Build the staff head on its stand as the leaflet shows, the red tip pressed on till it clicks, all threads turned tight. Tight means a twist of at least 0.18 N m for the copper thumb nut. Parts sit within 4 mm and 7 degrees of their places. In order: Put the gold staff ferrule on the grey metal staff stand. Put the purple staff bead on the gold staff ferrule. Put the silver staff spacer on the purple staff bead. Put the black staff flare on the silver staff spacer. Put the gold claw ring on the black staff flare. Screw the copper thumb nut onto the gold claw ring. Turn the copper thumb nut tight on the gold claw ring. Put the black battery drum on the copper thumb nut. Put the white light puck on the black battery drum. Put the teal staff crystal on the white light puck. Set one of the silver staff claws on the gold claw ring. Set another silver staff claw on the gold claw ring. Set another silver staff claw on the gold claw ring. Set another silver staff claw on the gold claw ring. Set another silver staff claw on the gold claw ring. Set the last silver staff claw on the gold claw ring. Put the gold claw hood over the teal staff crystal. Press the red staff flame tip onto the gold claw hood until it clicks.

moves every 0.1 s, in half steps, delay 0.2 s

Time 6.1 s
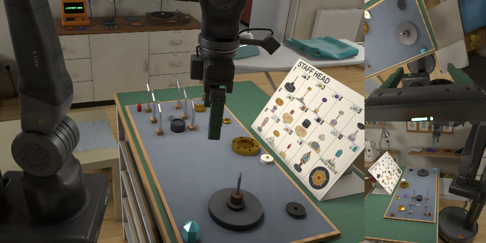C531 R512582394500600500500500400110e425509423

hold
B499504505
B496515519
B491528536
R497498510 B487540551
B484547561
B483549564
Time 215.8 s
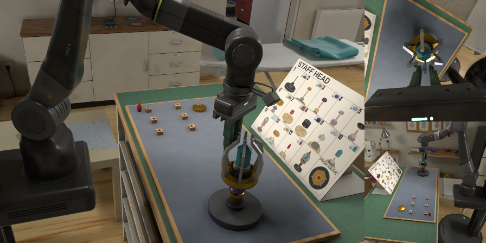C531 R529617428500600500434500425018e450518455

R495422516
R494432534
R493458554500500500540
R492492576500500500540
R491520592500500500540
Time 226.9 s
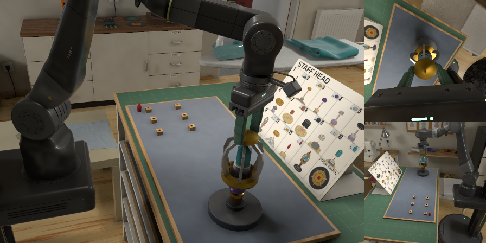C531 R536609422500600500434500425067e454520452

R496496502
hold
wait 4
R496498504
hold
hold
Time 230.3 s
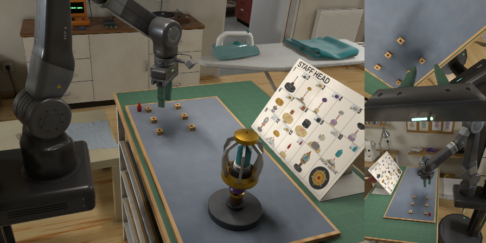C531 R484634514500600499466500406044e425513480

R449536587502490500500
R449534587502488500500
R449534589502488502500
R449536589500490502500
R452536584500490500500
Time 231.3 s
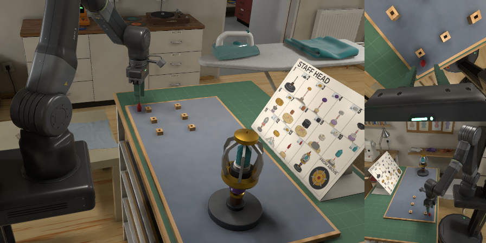C531 R460653555501600499483500401044e424522509

hold
hold
R500498498
hold
R502498496
R502498494
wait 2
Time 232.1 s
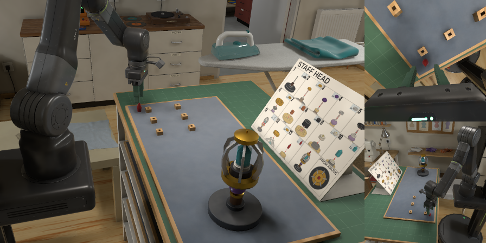C531 R460653556501600500483500401044e425523509

hold
R500512498
R500526498
R500540498
R500546498
R500540498
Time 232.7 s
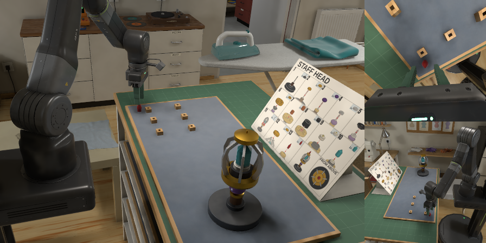C531 R460656556501600500483500401044e425524511

R500526498
R500512498
hold
hold
R500498498500500500460
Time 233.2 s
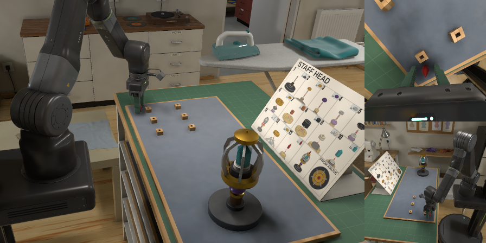C531 R461665556500600500483500401044e428528517

R500498498500500500460
R500500498500500500460
hold
R498498498500500500469
hold
hold
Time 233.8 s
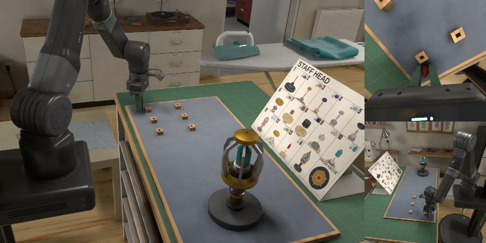C531 R461665556500600500483500401018e428528518

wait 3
R502480494
R507460484
R520444461
R533440440
R544444424
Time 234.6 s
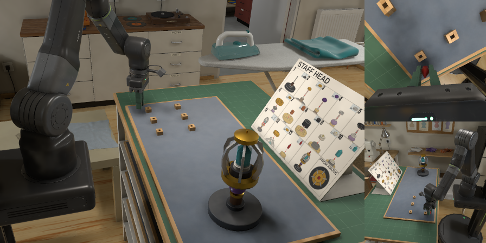C531 R462658552500600500483500401018e427524511

R549452414
R551456411
R551456409
R551456409
R551458409
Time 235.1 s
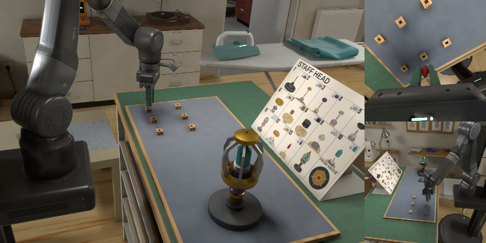C531 R474646532500600500483500401018e428517495

R551458409
R551458409
R551458411
R551458411
R553456411
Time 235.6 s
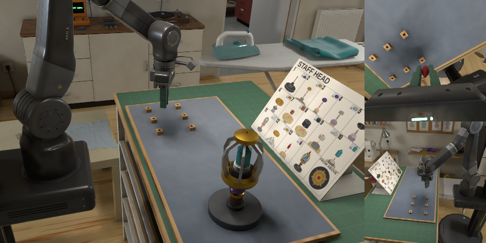C531 R488633506500600501483501401018e426512477

R553456411
R551458409
R551458409
R553458411
R553458411
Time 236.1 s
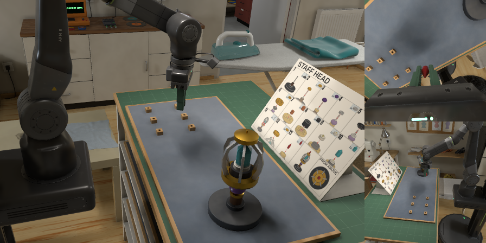C531 R502622482500600501483501401018e426511468

R553458411
R553458411
R551458411
R551458411
R551458411
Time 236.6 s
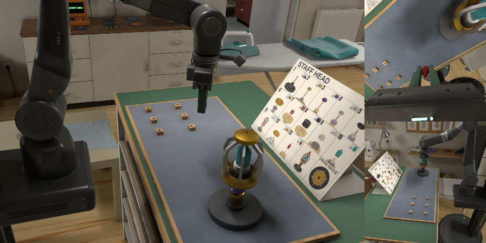C531 R514612460500600500483500401018e430512464

R551458411
R551458413
R549460412
R544470418
R540484428
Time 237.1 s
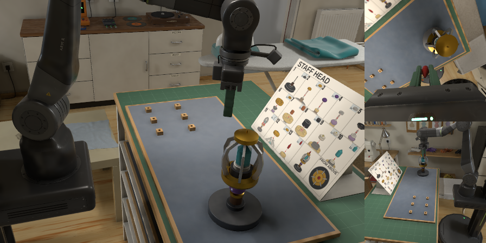C531 R528601436500600500484500401018e441515458

R527504451
R513518473
R505514490
R498504498500500500500
hold
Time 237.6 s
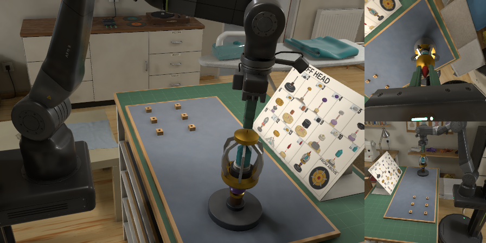C531 R536601422500600500483500401018e451519452

hold
R498498502
hold
R496498504
R496498506
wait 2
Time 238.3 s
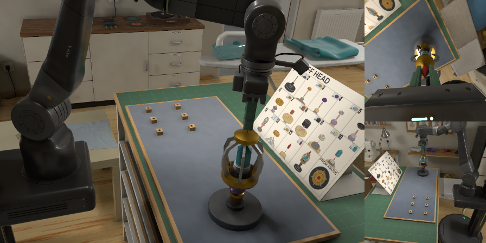C531 R536600422500600500483500401018e451519452

hold
R498502500
R498506498
R498508500
R498506500
R498506502
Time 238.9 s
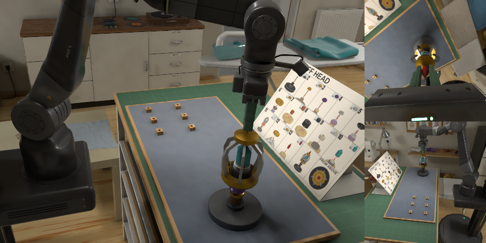C531 R536602422500600500483500401018e451519452

R498506502
R496504502
hold
hold
hold
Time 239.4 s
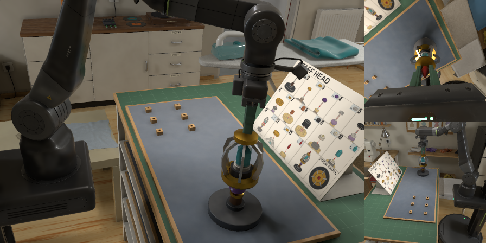C531 R536603422500600500483500401018e452520452

R498502500
R498506500
R498510502
R498512502
R498514502
R498516500
R498516500
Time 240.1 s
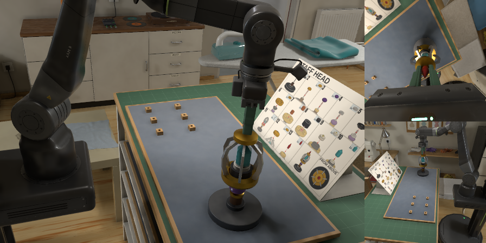C531 R536604422501600500483500401018e452520452

hold
R498512502
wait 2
R498506502
R498502502
R498496502
R496492502
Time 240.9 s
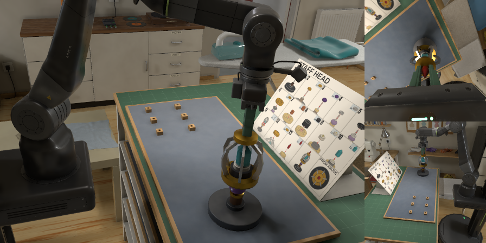C531 R536605422500600500483500401018e452520452

hold
hold
R498498502
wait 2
R496500502
R496502502500500500522
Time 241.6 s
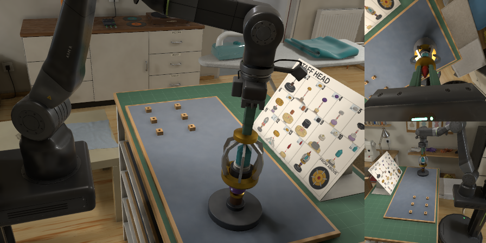C531 R536604422500600500483500401018e452520452

R498502502
hold
hold
hold
hold
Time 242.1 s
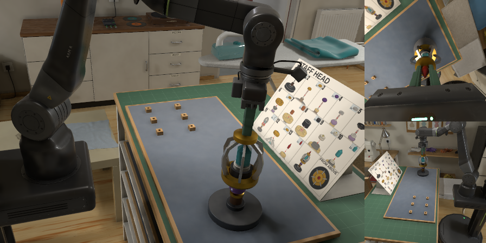C531 R536604422500600500483500401039e452520452

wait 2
R496478500
R496454500
R496430502
R492420504
R472430509
